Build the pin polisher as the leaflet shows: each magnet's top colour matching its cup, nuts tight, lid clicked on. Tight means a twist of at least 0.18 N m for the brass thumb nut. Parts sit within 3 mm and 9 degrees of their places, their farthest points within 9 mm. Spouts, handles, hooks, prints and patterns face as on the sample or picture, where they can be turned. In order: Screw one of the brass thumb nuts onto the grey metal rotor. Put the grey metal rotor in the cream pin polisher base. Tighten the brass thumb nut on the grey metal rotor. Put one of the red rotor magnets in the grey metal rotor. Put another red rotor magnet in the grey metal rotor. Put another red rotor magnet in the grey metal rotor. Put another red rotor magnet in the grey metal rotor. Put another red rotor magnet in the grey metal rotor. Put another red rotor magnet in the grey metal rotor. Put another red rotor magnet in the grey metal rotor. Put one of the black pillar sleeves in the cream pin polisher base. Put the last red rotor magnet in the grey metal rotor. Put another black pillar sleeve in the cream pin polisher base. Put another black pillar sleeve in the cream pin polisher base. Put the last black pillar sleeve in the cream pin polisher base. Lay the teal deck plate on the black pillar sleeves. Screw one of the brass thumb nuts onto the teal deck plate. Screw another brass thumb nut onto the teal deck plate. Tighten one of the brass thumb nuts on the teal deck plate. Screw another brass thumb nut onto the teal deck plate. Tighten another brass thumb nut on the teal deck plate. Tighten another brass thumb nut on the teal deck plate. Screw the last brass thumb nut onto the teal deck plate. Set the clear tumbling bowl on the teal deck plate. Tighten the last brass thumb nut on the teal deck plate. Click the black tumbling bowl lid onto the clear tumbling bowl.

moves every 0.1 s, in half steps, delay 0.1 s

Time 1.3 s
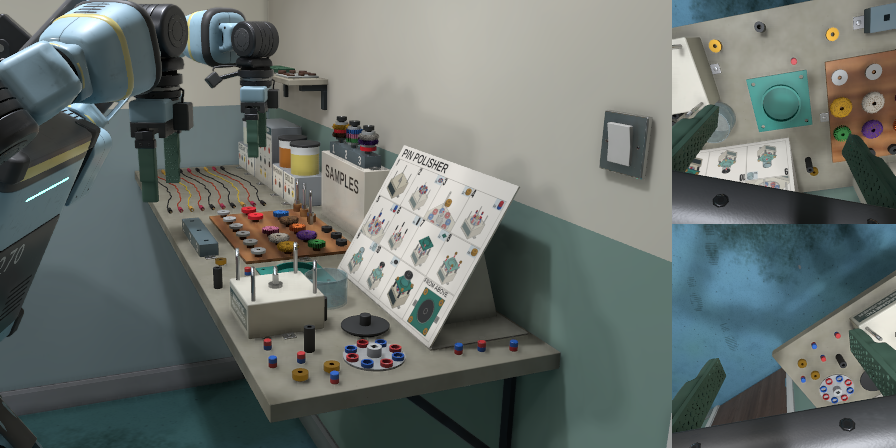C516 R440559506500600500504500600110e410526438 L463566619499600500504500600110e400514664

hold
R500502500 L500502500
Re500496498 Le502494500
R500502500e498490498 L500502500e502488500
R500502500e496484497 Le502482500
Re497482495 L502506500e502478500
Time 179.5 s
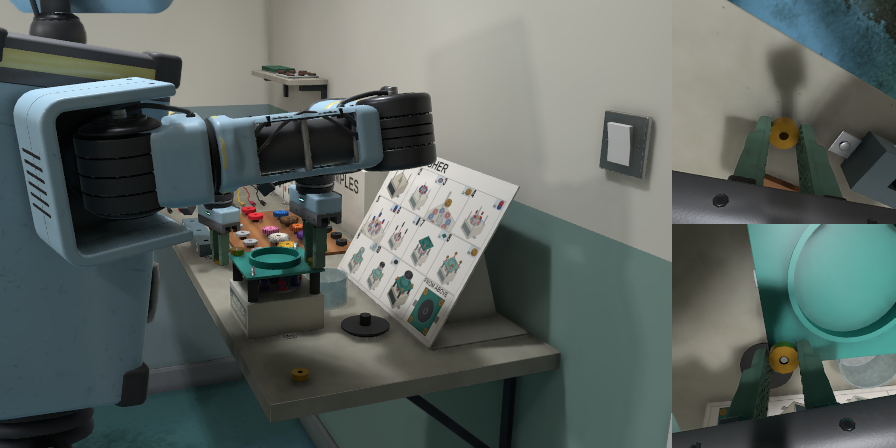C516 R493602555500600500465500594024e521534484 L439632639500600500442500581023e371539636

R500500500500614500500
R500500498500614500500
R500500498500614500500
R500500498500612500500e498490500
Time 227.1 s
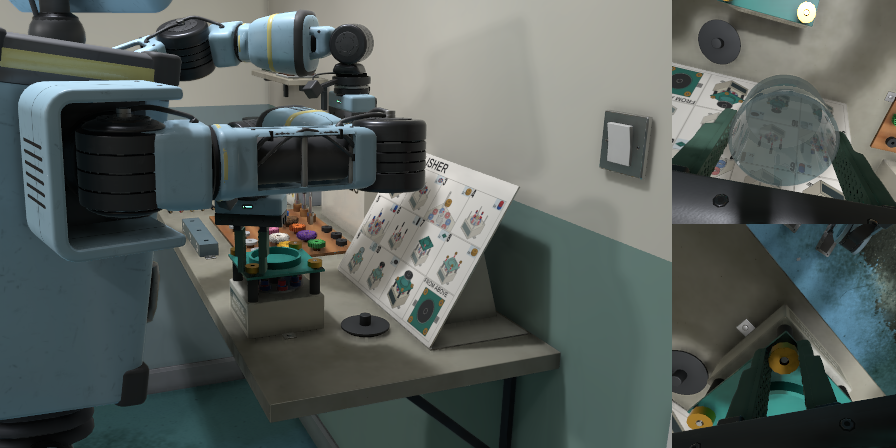C516 R467602545500600500403501523025e519542488 L509567589500600500464500593081e433514601

R500502500500614500500
R502502500500614500500
R502502500500614500500e500502500
R502502500500616500500
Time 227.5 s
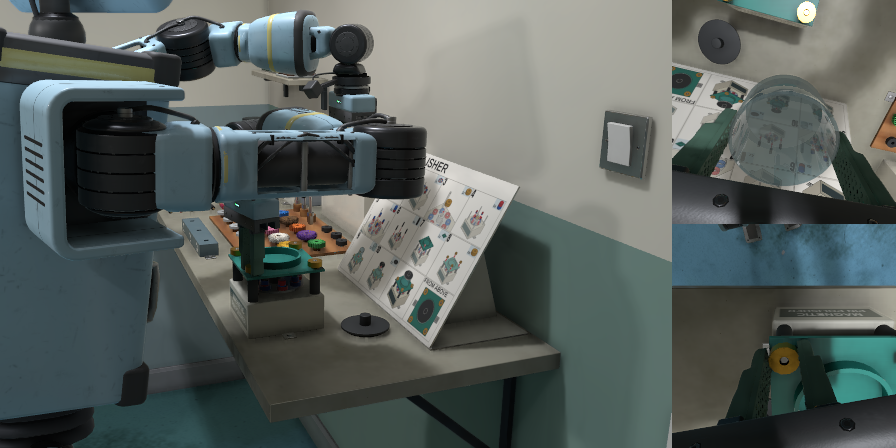C516 R467602545500600500454500589025e519544487 L509567589500600500464500593081e433514601

R502502498500616500500
R502502498500614500500
R502502498500614500500
R502502498500616500500
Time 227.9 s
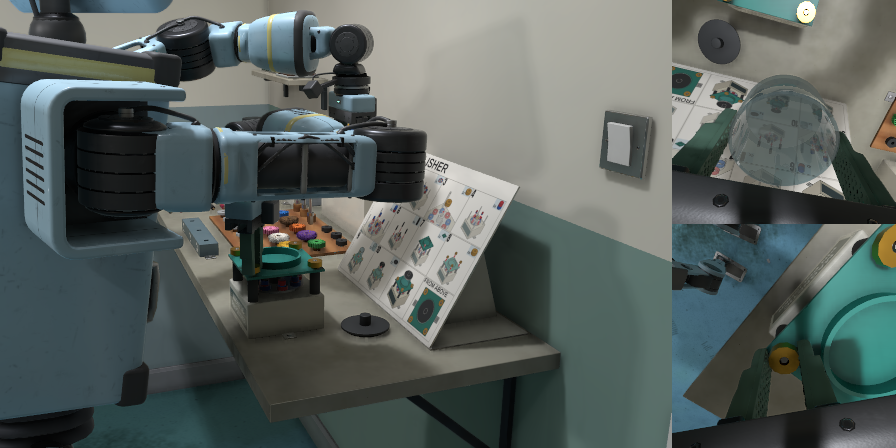C516 R467602545500600500536500593025e519545487 L509567589500600500464500593081e433514602

R502502498500616500500e500504498
R503502496500614500500
R503502496500614500500
R501502496500616500500
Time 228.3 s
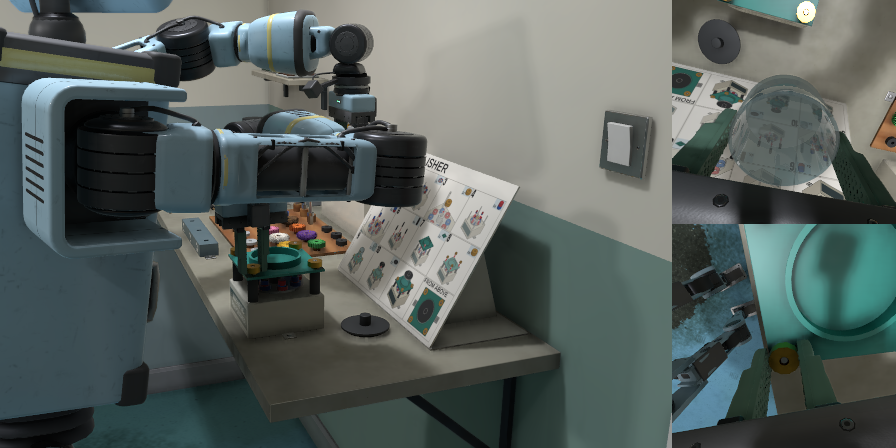C516 R467602545500600500594500534025e519546487 L509567589500600500464500593081e433514601

R501502496498616500500
R501504496498614500500
R501504496500614500500e500506498
R501504496500614500500
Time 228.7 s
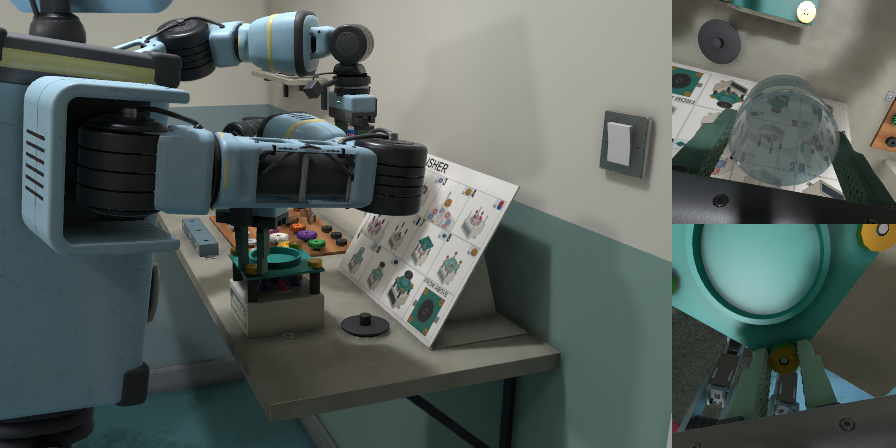C516 R467602545500600500587500451025e519549487 L509567589500600500464500593081e433514601

R499504496498614500500
R499504496500614500500
R498504498500616500500
R498504498498618500500
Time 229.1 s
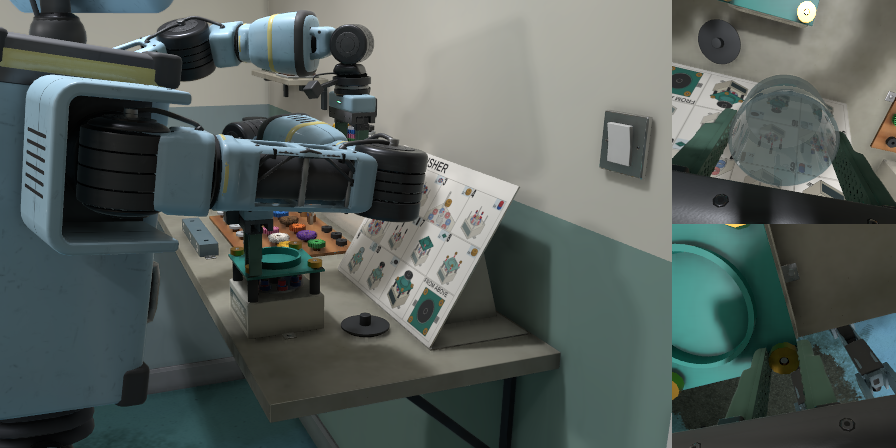C516 R468602545501600500520500402025e519551487 L509567589499600500464500593081e433514602

R498504498500616500500e498510498
R498504498500580500500
hold
R498504498500506500500
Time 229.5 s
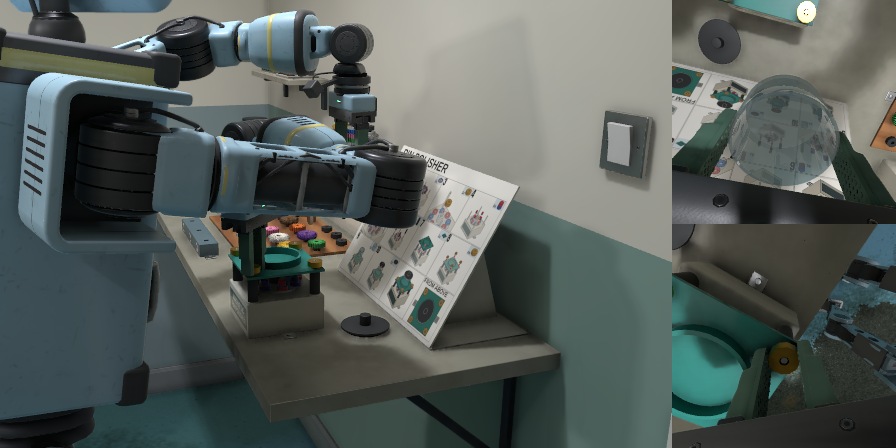C516 R468602545501600500455500411025e518553487 L509567589500600500464500593081e433514601

hold
R500500500
hold
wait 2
R500500500500492500510
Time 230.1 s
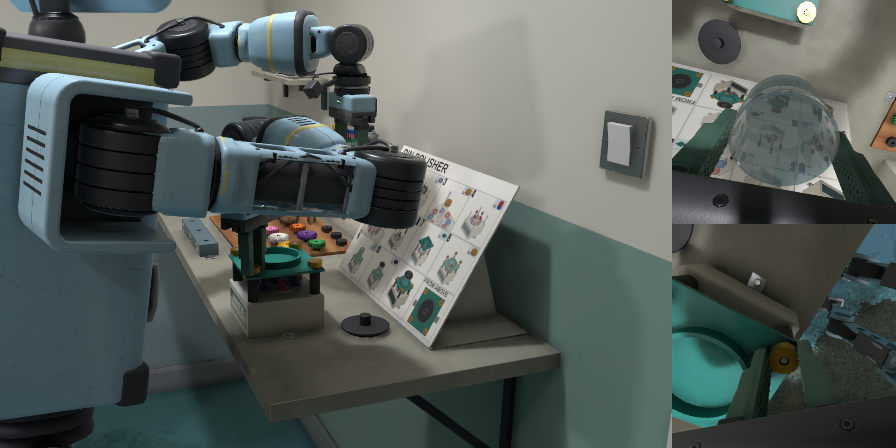C516 R468602545501600500454500411025e518553487 L509567589500600500464500593081e433514601

R500502500500450500507
R498502500500406500500
R498502500500386502500
R500500500500382502500
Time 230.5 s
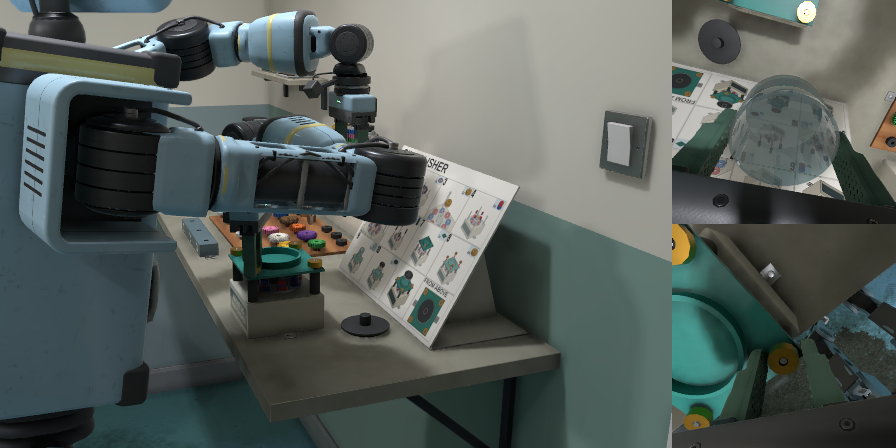C516 R467602545501600500500500400032e518552487 L509567589500600500464500593081e433514601

R502500498500384500500
R500500500500386500500
R498500500500386500500
R500500500500386500500
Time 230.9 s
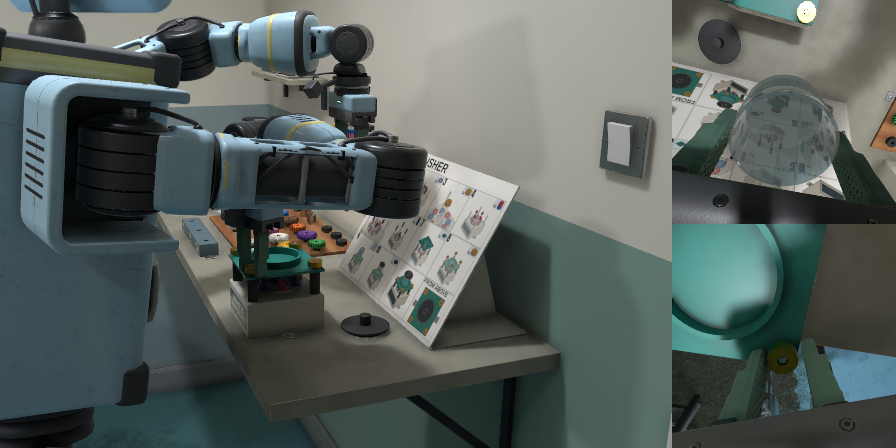C516 R467603545500600499576499435032e519550487 L509567589500600500464500593081e433514601

R500500500500386500500
R500500500500388500500
R500500500500388500500
R500500500500386500500
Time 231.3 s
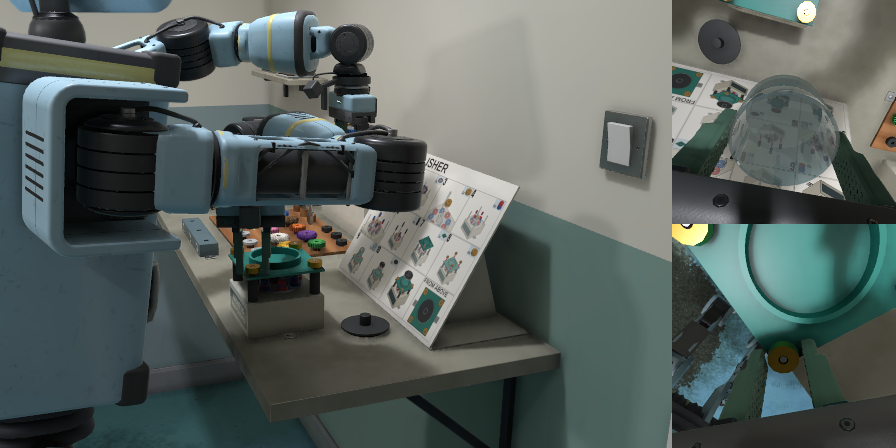C516 R467603545501600499599499515032e519548487 L509567589500600500464500593081e433514601

R500500500500386502500
R500500500500386502500
R500500500500388500500
R500498500500388500500
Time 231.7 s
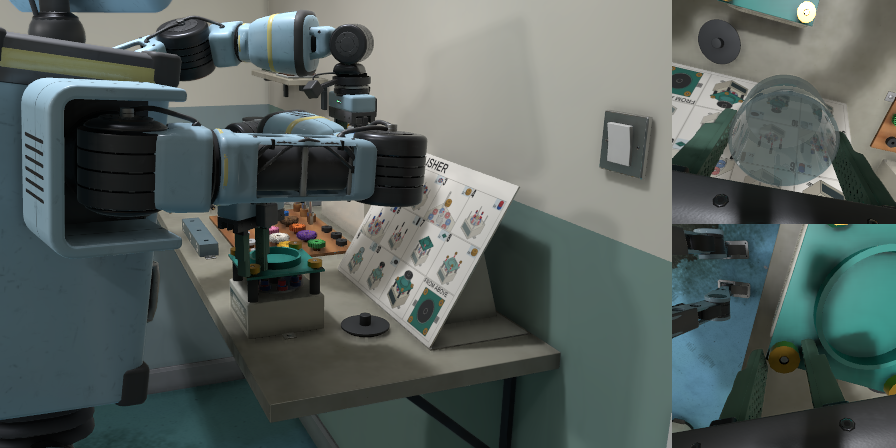C516 R468603545500600499554500584032e519546487 L509567589500600500464500593081e433514601

R500498500500386500500
R500500500500386500500
R500500500500386502500
R500500500500388502500
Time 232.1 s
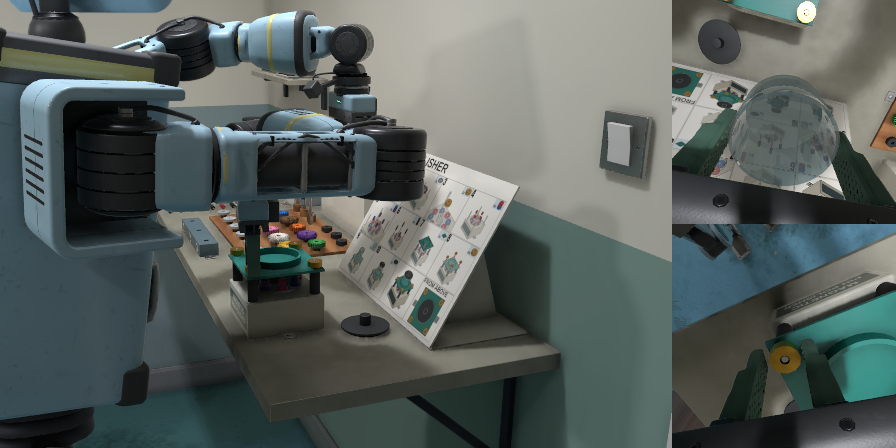C516 R467602545501600499472501596032e519545487 L509567589500600500464500593081e433514601

R500500500500388500500
R500500500500386500500
R500500500500386500500
R500500500500388500500
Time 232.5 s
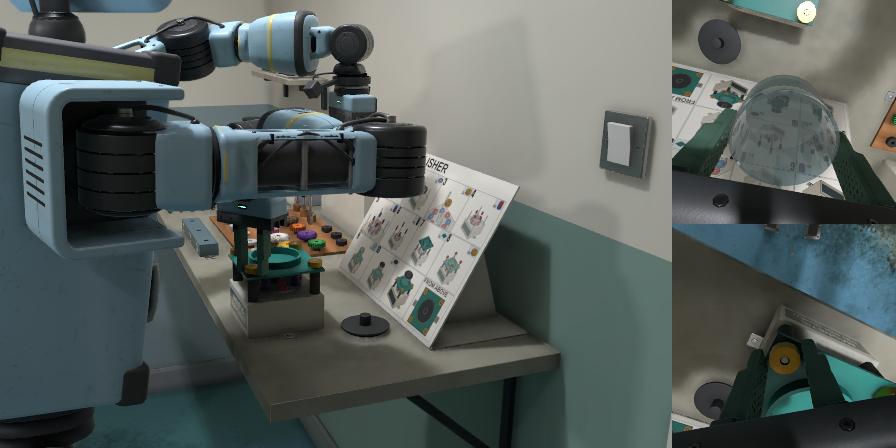C516 R467602545500600499409500542032e519544487 L509567589500600500464500593081e433514601

R500500500500388500500
R500500500500386500500e500488502
R500500500500392500500
R498500500500430500500
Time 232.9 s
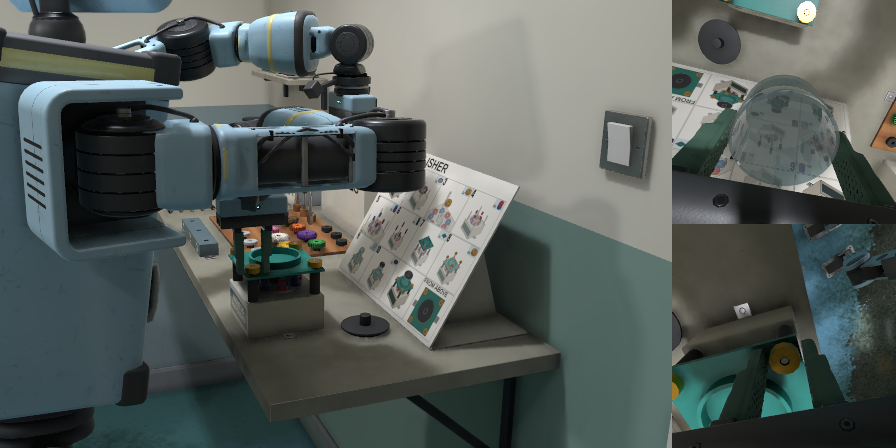C516 R468602545501600499408500460032e519542488 L509567589499600500464500593081e433514601

R498500500500472500500
hold
hold
R500500500500548500486
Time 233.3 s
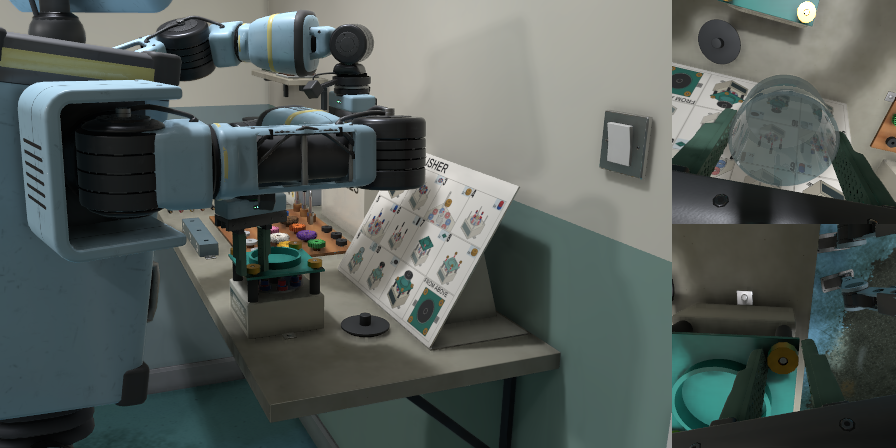C516 R467602545501600499420500441032e519541488 L509567589500600500464500593081e433514601

R500500500500596500500
R502500500500614500500
R500500500500614500500
R500500500500614500500e500500500
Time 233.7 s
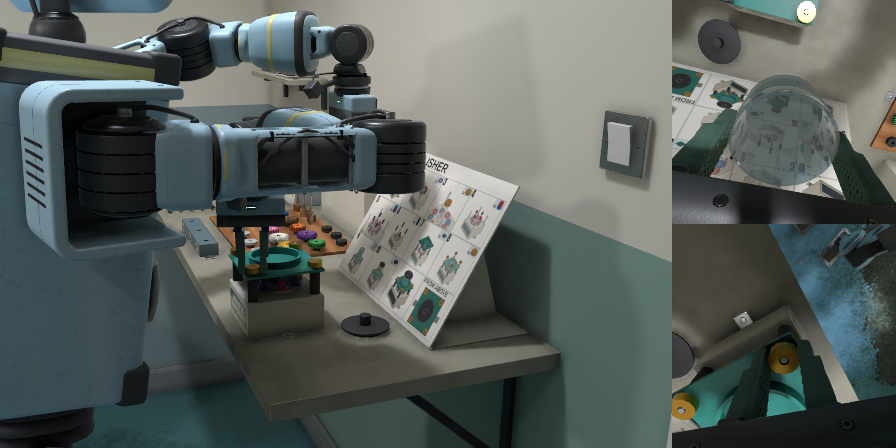C516 R467602545501600499400501504025e519543488 L509567589500600500464500593081e433514601

R500500500500614500500
R500500500500614500504
R500500498500612500500
R500500498500612500500
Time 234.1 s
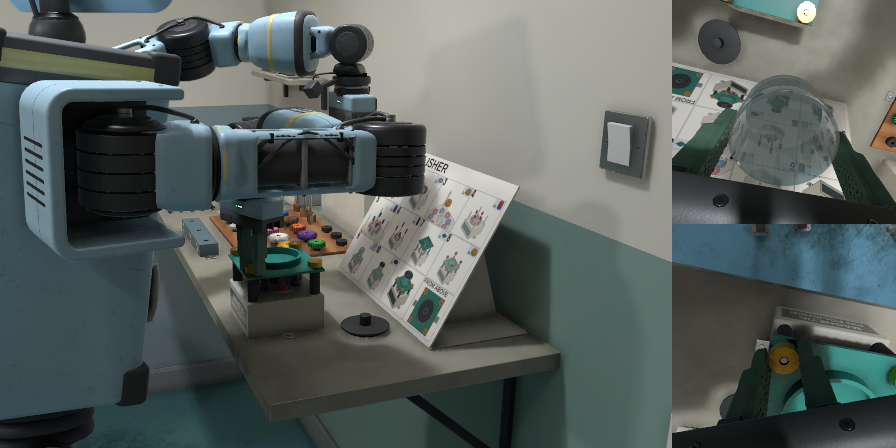C516 R467602545500600499437501578025e519543488 L509567589500600500464500593081e433514601

R500500498500614500500
R500500498500614500500
R500500498500614500500e500500500
R500500498500614500500
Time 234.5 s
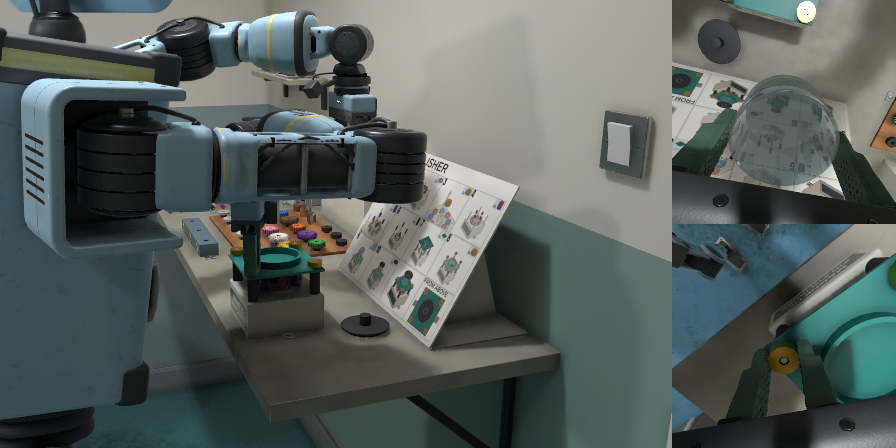C516 R467602545500600500517500599025e519545487 L509567589500600500464500593081e433514601

R500500498500614500500
R500500498500612500500
R500500498500612500500
R500500498498614500500
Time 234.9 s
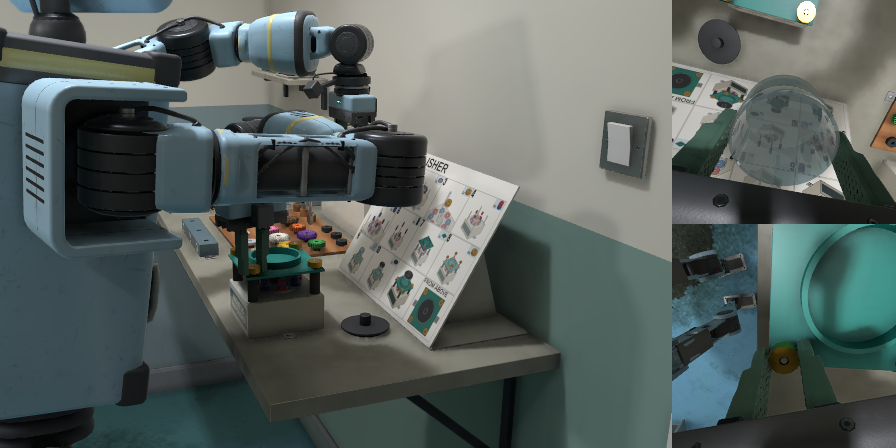C516 R467602545500600500585500552025e519546487 L509567589500600500464500593081e433514601

R500500498498614500500
R500500498500614500500e500504500
R500500498500614500500
R500500498498614500500
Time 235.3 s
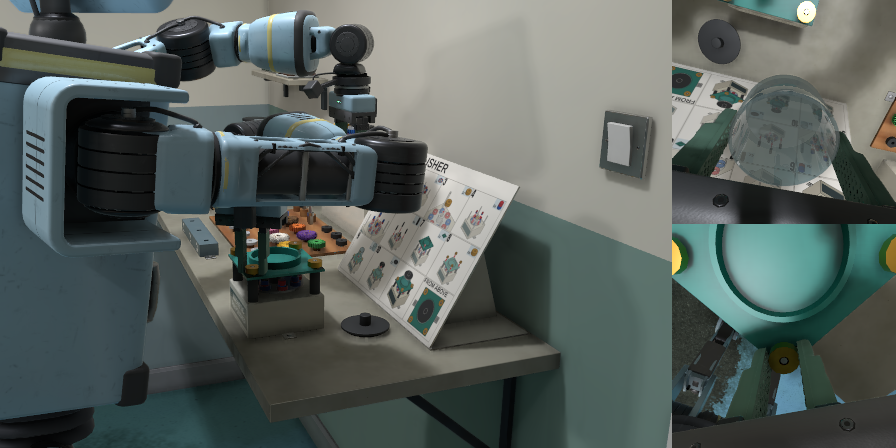C516 R467602545500600500595500469025e519548487 L509567589500600500464500593081e433514601

R500500498498612500500
R500500498500612500500
R500500498500614500500
R500500498498614500500e498506500
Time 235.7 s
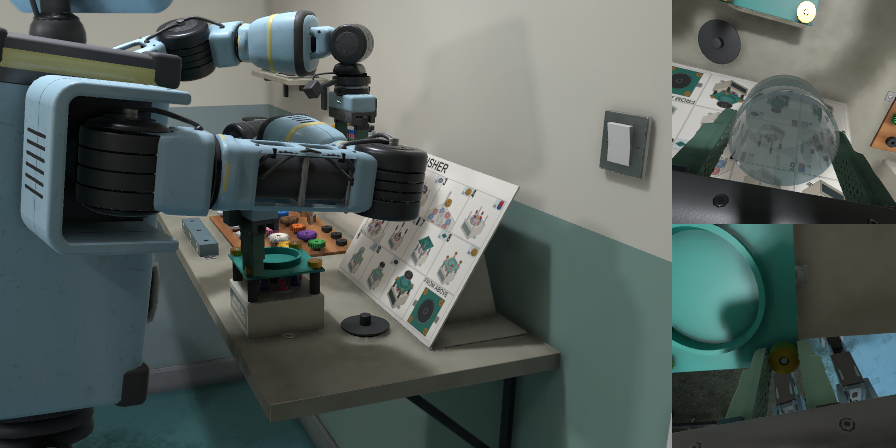C516 R467602545500600500540500408025e519551487 L509567589500600500464500593081e433514602

R500500498500616500500
R500500498500614500500
R500500498500578500500
R500500498500532500500
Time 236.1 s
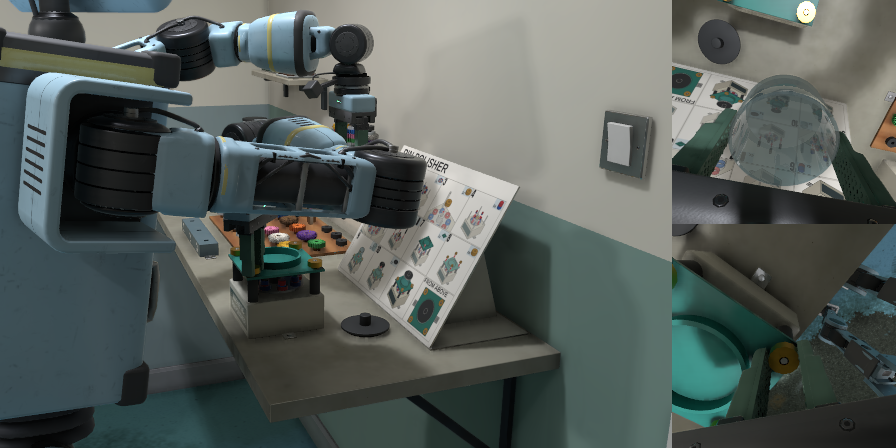C516 R467603545501600500459500409025e518553487 L509567589500600500464500593081e433514601

hold
hold
R500500498500450500510
R500500498500400500507
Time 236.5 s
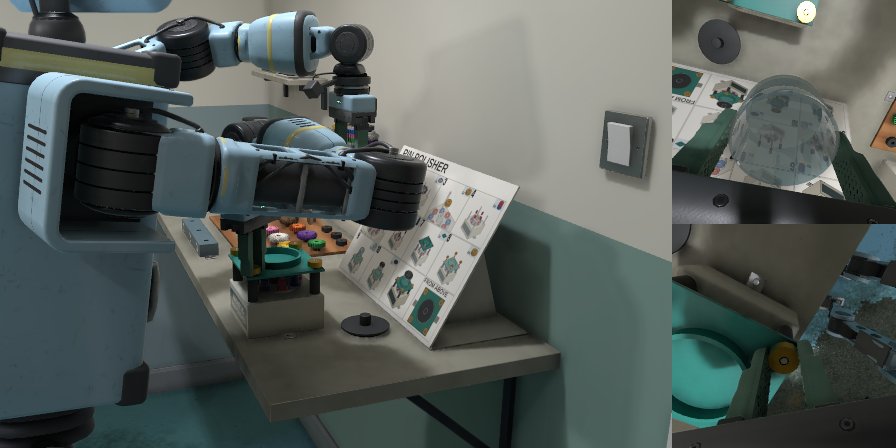C516 R467603545501600500457500410026e518554487 L509567589500600500464500593081e433514601

R500500500500384500500
R500500502500386500500
R500500502500386500500
R500500500500386500500
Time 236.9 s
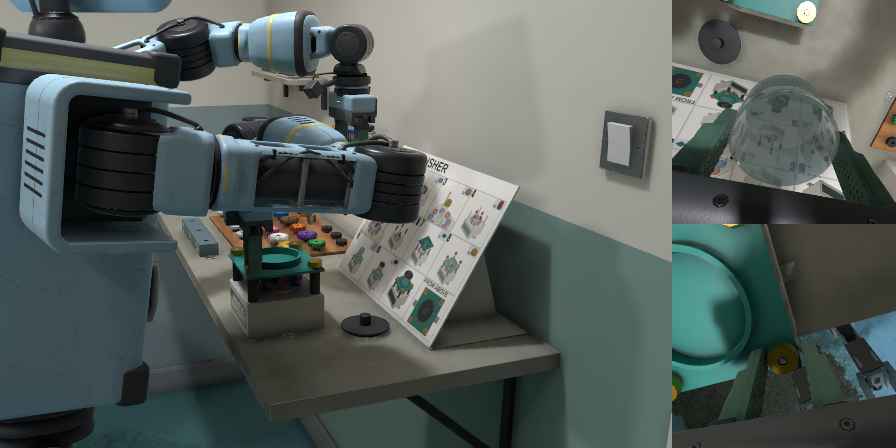C516 R468603545500600500540500408032e518551487 L509567589500600500464500593081e433514601

R500500500500386500500
R500500500500386500500
R498500500500386500500
R498500500500388500500
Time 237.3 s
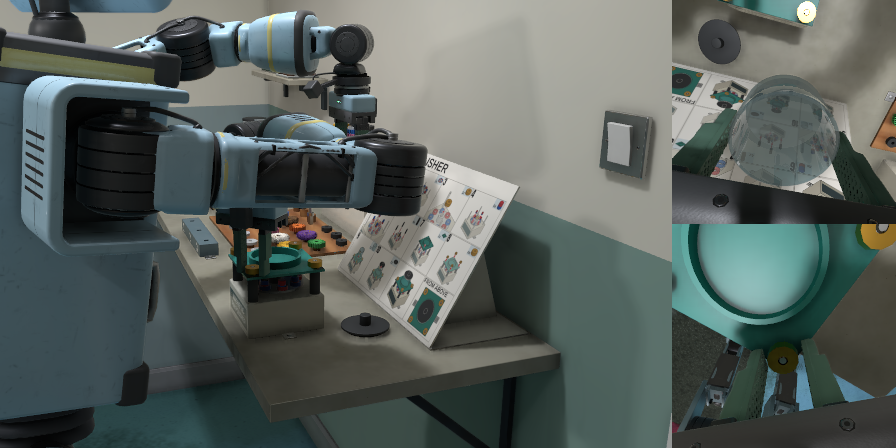C516 R468603545501600500595499470032e519549487 L509567589500600500464500593081e433514601

R500500500500388500500
R500498500500386500500
R500498500500386500500
R500500500500386500500
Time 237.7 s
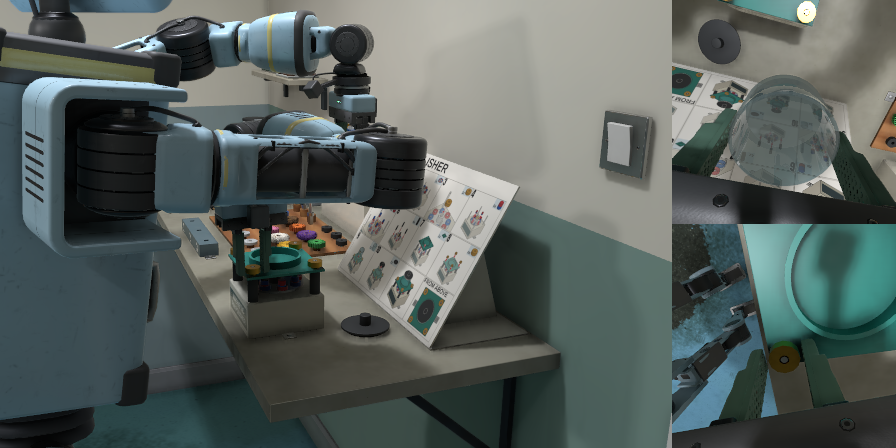C516 R467602545501600500585500552032e519547487 L509567589500600500464500593081e433514601

R500500500500386500500
R500500500500386500500
R500500500498388500500
R500500500498388500500
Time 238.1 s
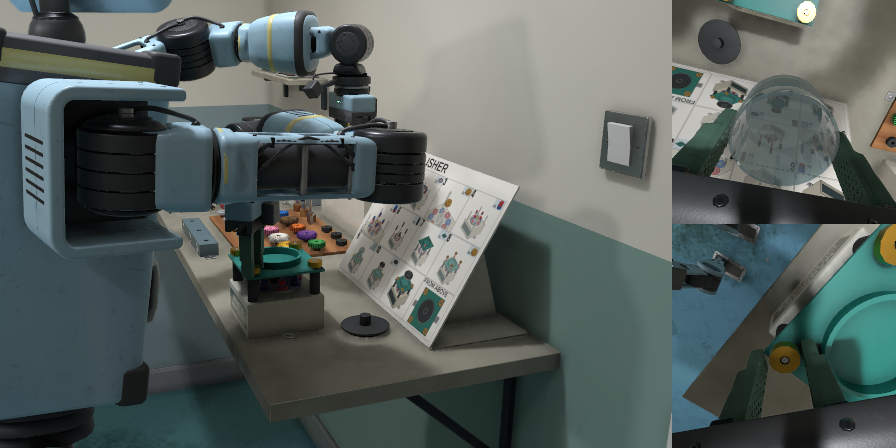C516 R467603545501600500516500599032e519546487 L509567589500600500464500593081e433514601

R500500500500386502500
R500500500500386502500
R500500500500386500500
R500500500500386500500
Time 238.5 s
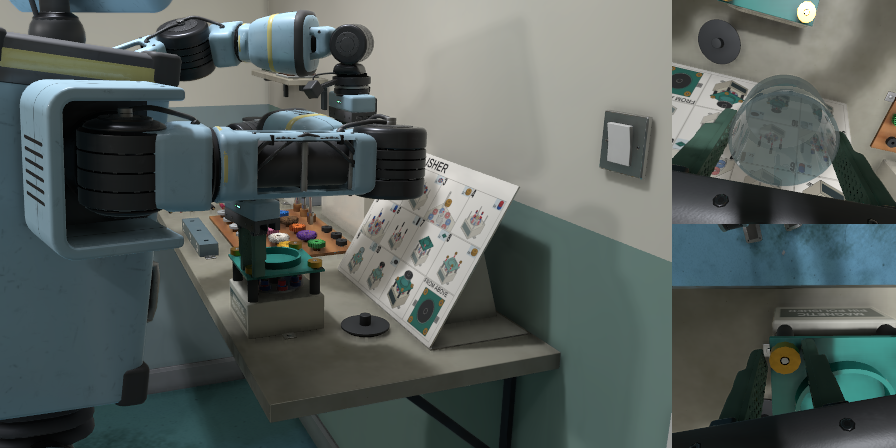C516 R467603545500600499437501577032e519544487 L509567589500600500464500593081e433514601

R500500500500386500500
R500500500500388500500e500486500
R500500500500388500500
R500500500500386500500
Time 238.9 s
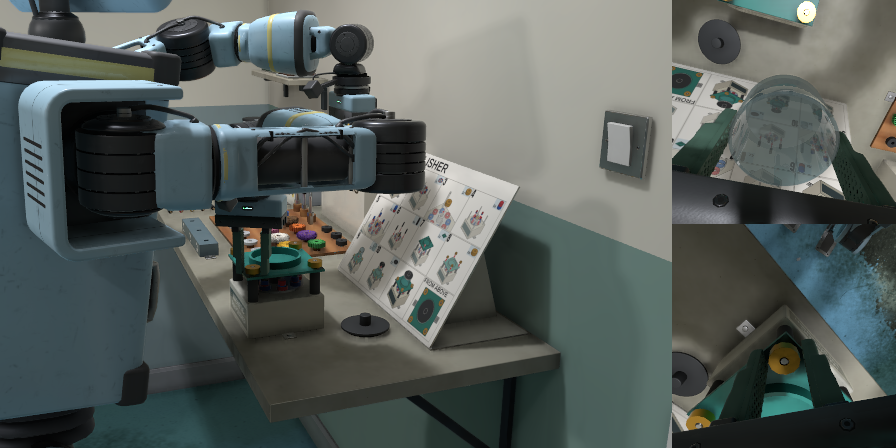C516 R467603545501600500400501503032e519542488 L509567589500600500464500593081e433514601

R500500500500390500500
R500500500500426500500
R500500500500470500500
hold
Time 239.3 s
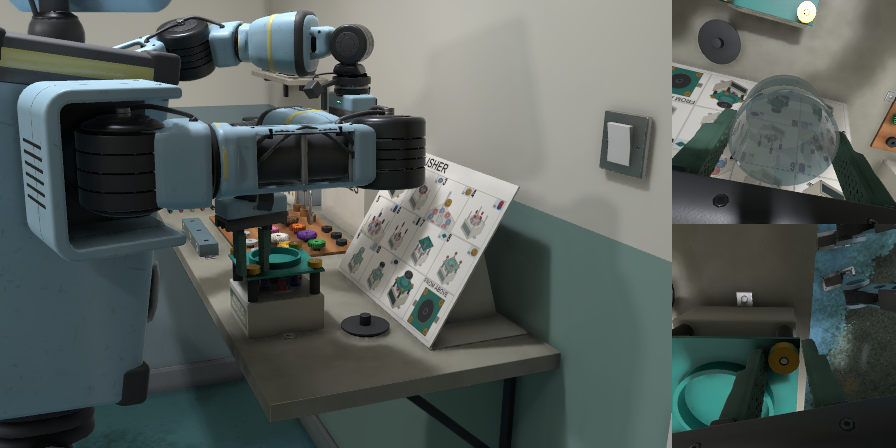C516 R467603545501600500419500442032e519541488 L509567589499600500464500593081e433514601

hold
R500500500500548500486
R500500500500594500500
R500500500500612500500
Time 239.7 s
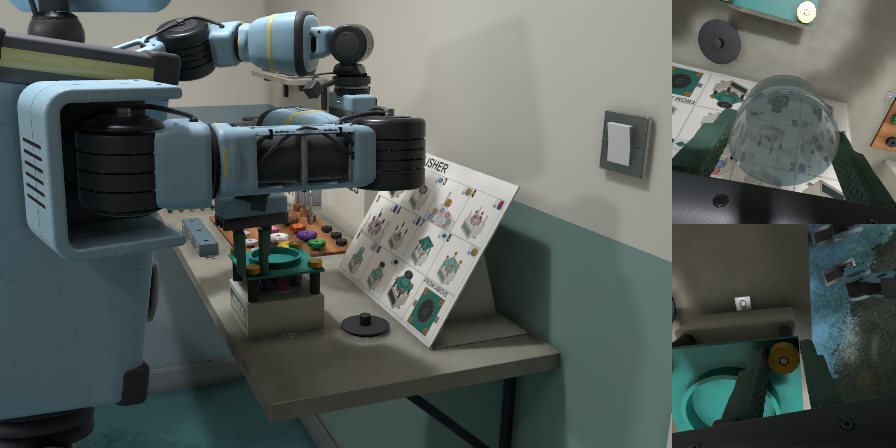C516 R467603545501600500407500462025e519542488 L509567589500600500464500593081e433514601

R500500500500614500500
R500500500500614500500e500502500
R500500500500612500500
R500500500500612500500
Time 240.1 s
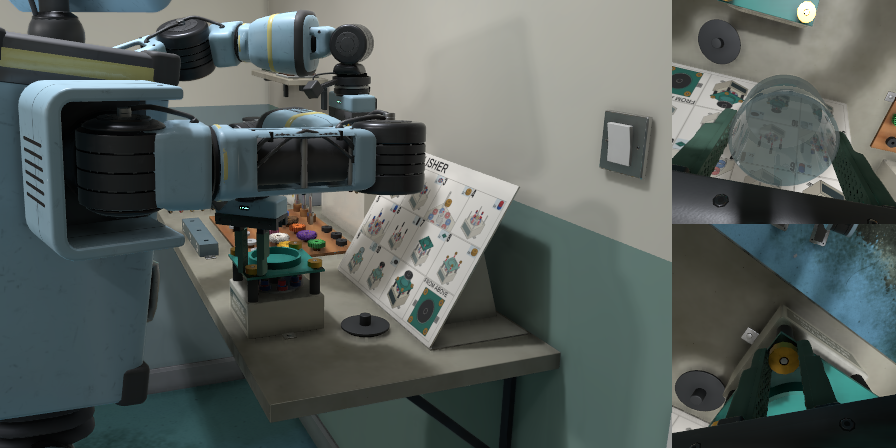C516 R467603545500600499411501545024e519543488 L509567589500600500464500593081e433514601

R500500498500614500500
R500500498500614500500
R500500498500614500500e500502500
R500500498500614500500
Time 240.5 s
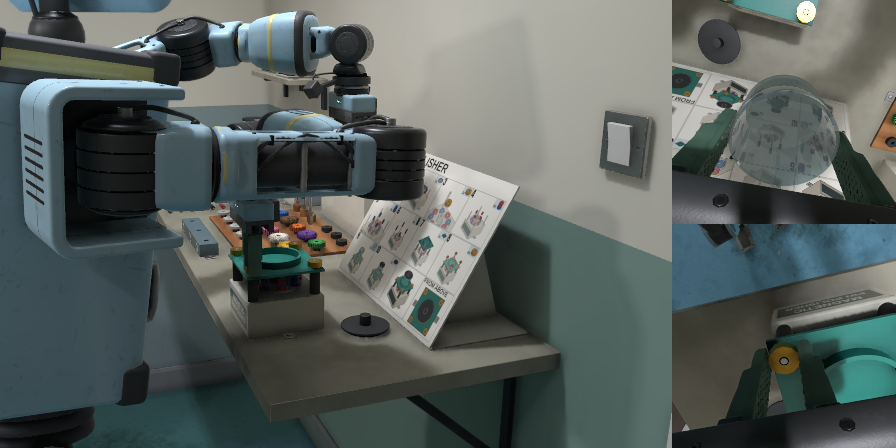C516 R467603545500600500475501597024e519545487 L509567589500600500464500593081e433514601

R500500498500614500500
R500500498500614500500
R500500498500612500500
R500500498500612500500
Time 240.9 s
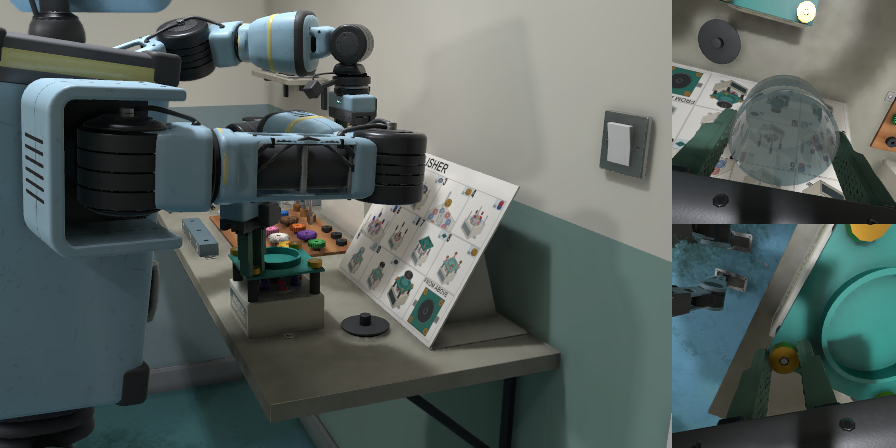C516 R467603545500600500557500582024e519546487 L509567589500600500464500593081e433514601

R500500498500614500500e500502500
R500500498500614500500
R500500498500614500500
R500500498500614500500
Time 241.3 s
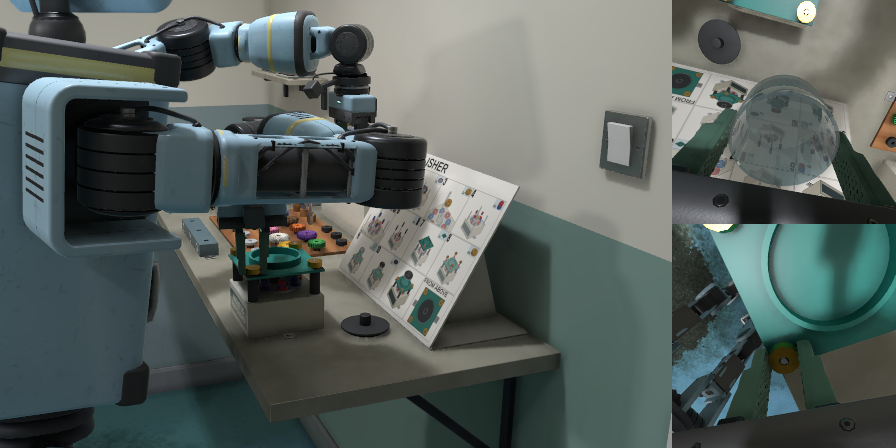C516 R467603545500600500599500511024e519547487 L509567589500600500464500593081e433514601

R500500498500612500500
R500500498500612500500
R500500498498614500500e498506500
R500500498498614500500
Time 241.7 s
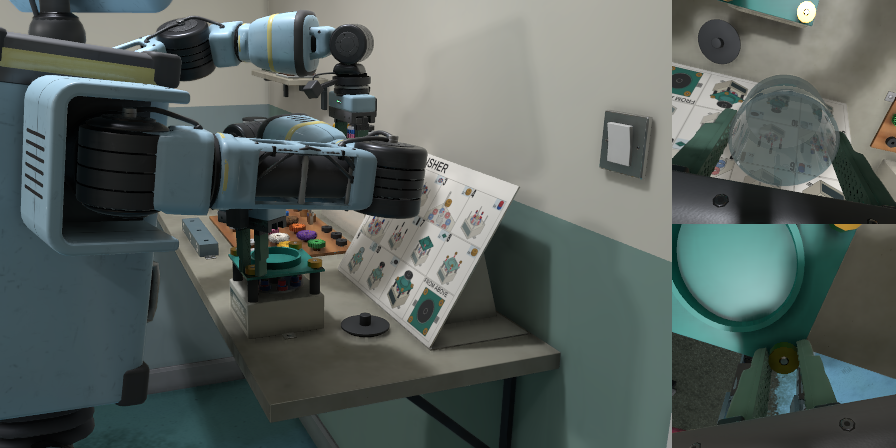C516 R467603545500600500574500433024e519550487 L509567589500600500464500593081e433514601

R500500498500614500500
R500500498500614500500
R500500498498614500500
R500500498500614500500e500508500
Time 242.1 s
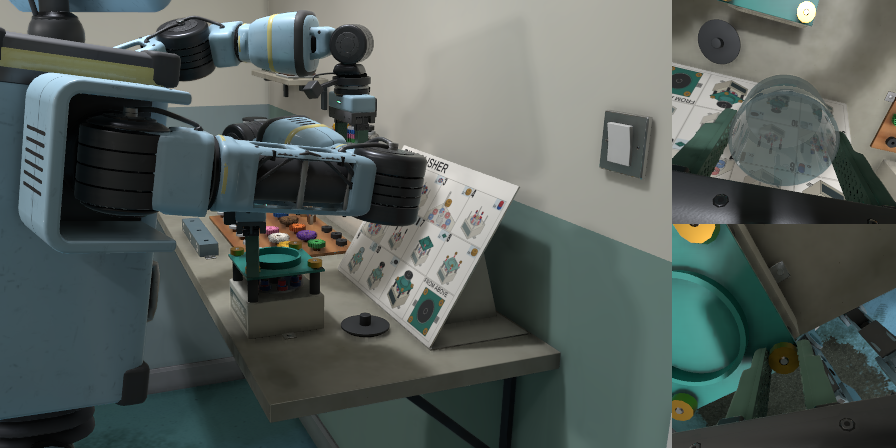C516 R467603545500600500498500400024e518552487 L509567589499600500464500593081e433514601

R500500498500580500500
hold
R500500498500506500500
hold
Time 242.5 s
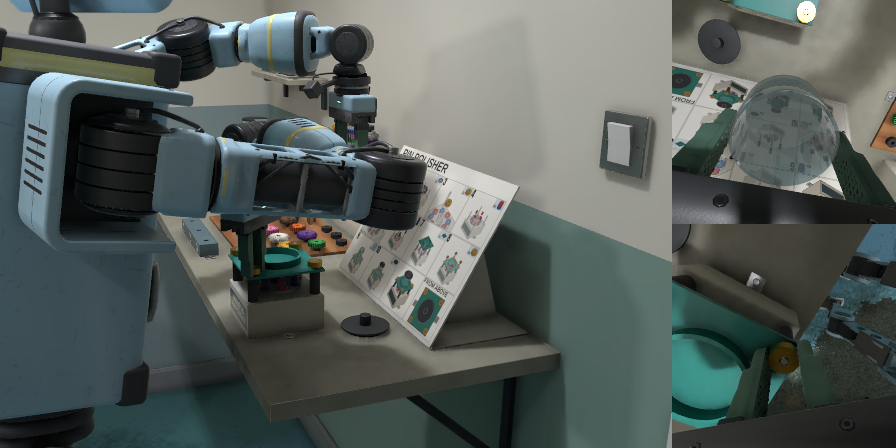C516 R467603545501600500453500412024e518553487 L509567589500600500464500593081e433514601

hold
R500500498500450500510
R500500498500400500507
R500500500500382500500
